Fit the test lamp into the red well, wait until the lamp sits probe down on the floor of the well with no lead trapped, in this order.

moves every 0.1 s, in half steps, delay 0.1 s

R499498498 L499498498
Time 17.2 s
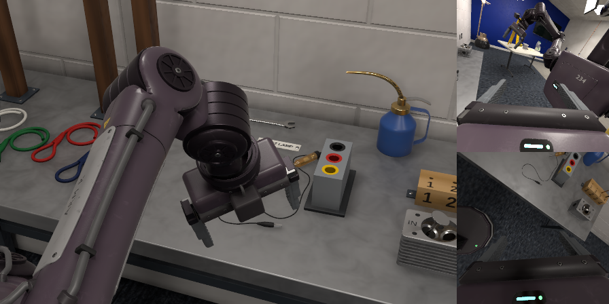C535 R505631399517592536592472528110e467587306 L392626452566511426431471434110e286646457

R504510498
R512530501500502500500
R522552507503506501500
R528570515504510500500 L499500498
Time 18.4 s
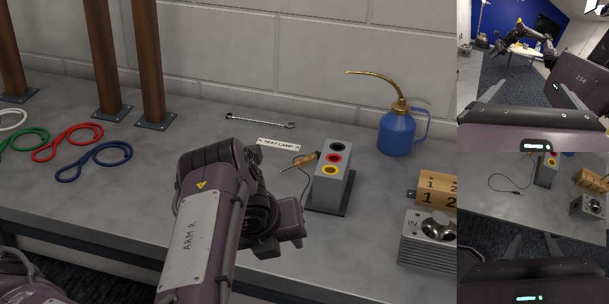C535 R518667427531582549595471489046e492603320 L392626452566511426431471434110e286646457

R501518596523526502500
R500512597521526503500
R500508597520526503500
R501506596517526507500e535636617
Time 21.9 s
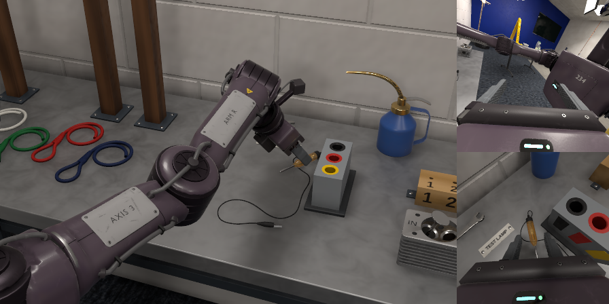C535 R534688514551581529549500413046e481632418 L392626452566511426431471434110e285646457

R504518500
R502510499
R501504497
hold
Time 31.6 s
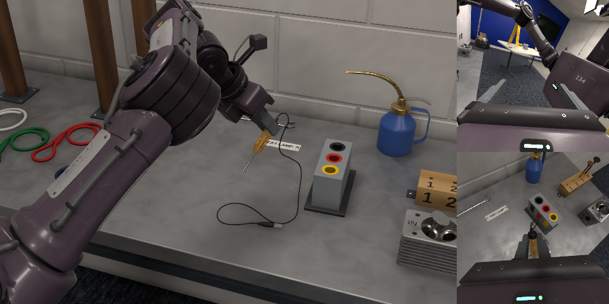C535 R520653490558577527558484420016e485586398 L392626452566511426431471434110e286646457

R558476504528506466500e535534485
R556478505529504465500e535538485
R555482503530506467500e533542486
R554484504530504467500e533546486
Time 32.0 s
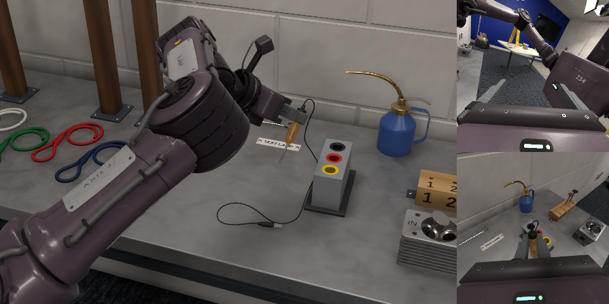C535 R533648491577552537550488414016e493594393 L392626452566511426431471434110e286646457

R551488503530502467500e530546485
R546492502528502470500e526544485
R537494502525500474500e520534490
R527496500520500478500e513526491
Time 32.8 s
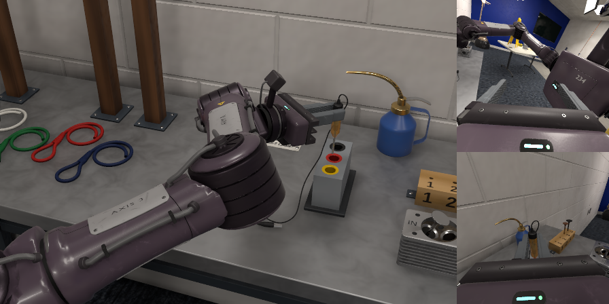C535 R549647492589512545545500411016e501606387 L392626452566511426431471434110e286646457

hold
hold
hold
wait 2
R497498499
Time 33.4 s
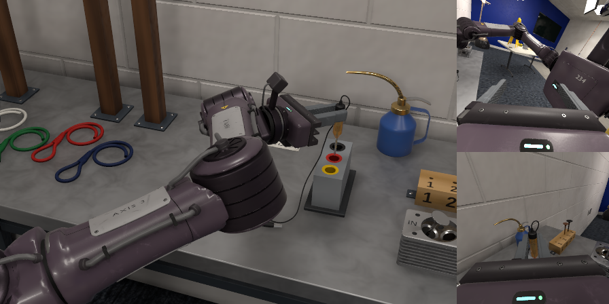C535 R549647492588512545545500411016e501607387 L392626452566511426431471434110e286646457

hold
R497498499
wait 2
R499510498501500497500e500512504
R500524500503498496500e503518505
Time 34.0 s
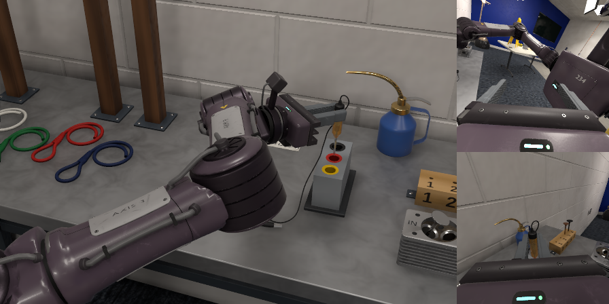C535 R549647493588511545545500411016e501608387 L392626452566511426431471434110e286646457

R500536500e499516507
R499540498
R499538498
R499534498
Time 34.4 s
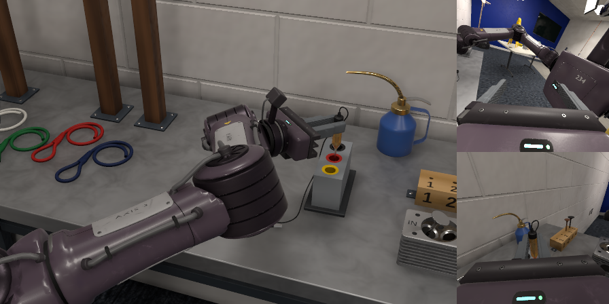C535 R549656493588510546546500411016e501611389 L392626452566511426431471434110e286646457

R497528499
R496526497
R498526496
R499524498
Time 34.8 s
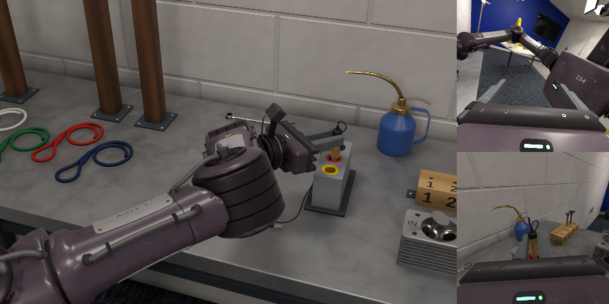C535 R549663493588510546546501411016e501613391 L392626452566511426431471434110e286646457

R499524498
R499522498
R499516498
R499510498
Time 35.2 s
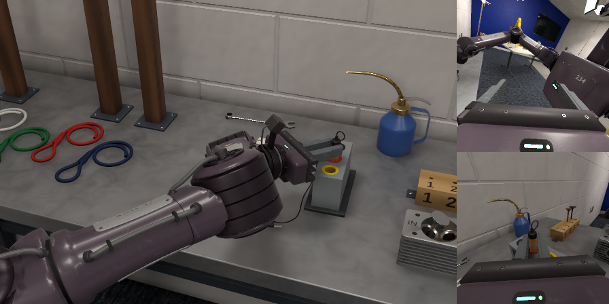C535 R549668493588510546546500411016e500615392 L392626452566511426431471434110e286646457

R499504498
hold
hold
R500500500500500500500
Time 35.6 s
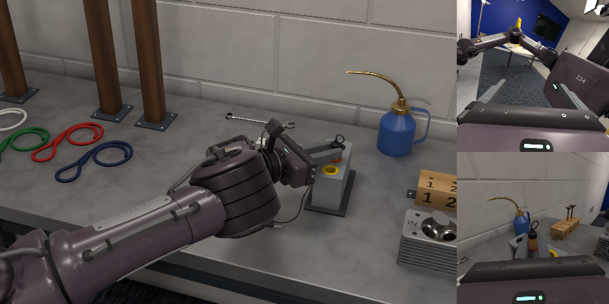C535 R549669493588509546546500411016e500615393 L392626452566511426431471434110e286646457

hold
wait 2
R499500498500500500520
hold
hold
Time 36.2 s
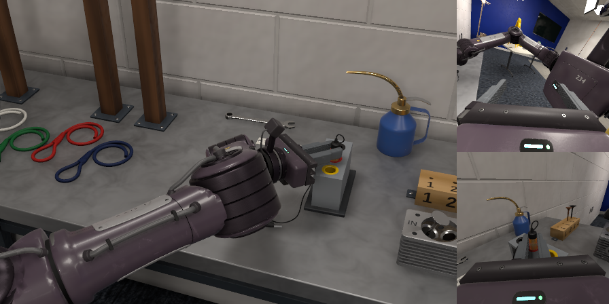C535 R549669493588509546546500411016e500615393 L392626452566511426431471434110e286646457

hold
hold
hold
R498496496
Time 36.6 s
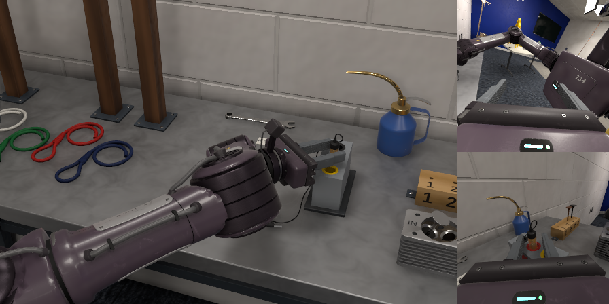C535 R549669493588509546546500411036e500615393 L392626452566511426431471434110e286646457

R486494489
R468488481
R449470470498500501500
R435450464
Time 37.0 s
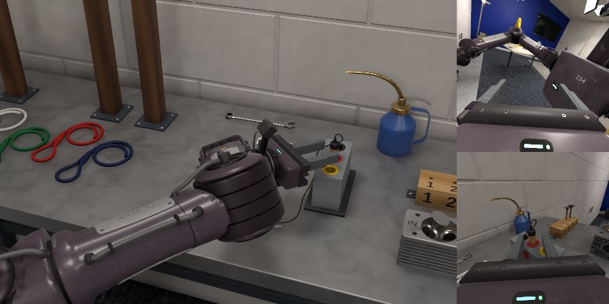C535 R542666489588510546546500411036e502615388 L392626452566511426431471434110e286646457

R438442466
R451446473
R466458481
R480474488
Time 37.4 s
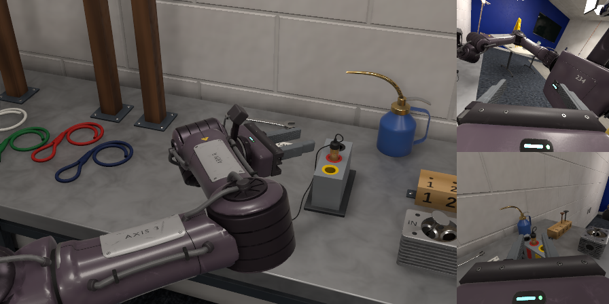C535 R531655484588510546546500411036e505619381 L392626452566511426431471434110e286646457

R490486494
hold
hold
hold
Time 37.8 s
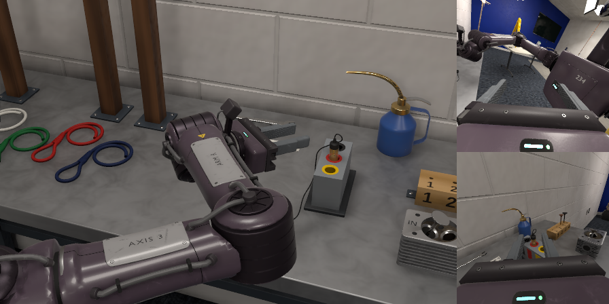C535 R530654483588510546546500411036e506621381 L392626452566511426431471434110e286646457

hold
R498496496
hold
hold
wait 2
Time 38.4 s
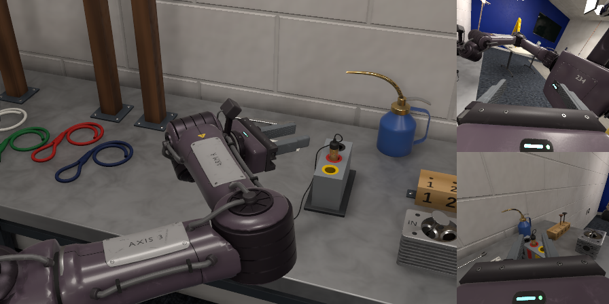C535 R530653483588510546546500411036e506621381 L392626452566511426431471434110e286646457

hold
hold
hold
hold
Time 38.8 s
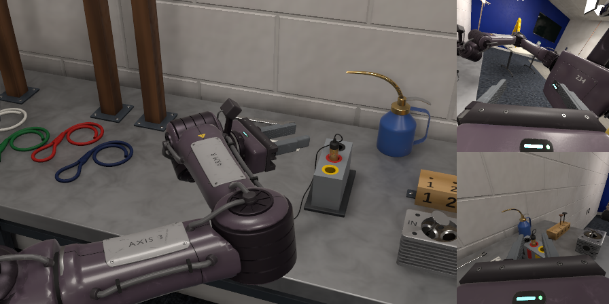C535 R530653483588510546546500411036e506621381 L392626452566511426431471434110e286646457

hold
hold
hold
hold
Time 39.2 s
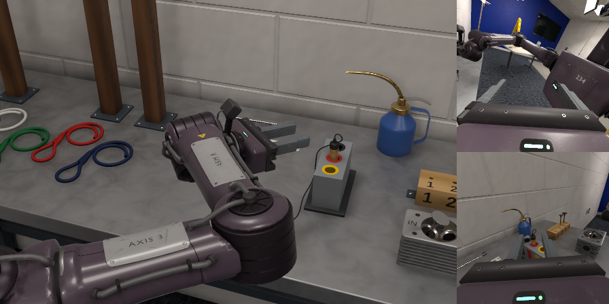C535 R530653483588510546546500411036e506621381 L392626452566511426431471434110e286646457

done
